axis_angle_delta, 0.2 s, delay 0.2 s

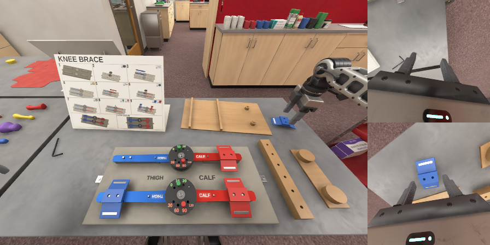R 512 -469 53, 0 0 -100, -97 26 0, 68. L 202 440 149, 0 0 -100, -91 42 0, 62. Base. Head 0 47. Camera 120 0 429, 68 0 -73, 0 -100 0

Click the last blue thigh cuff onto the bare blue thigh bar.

right position: 0.1 0.0 -2.8; rotation: -0.02 -0.04 -1.00 0.6
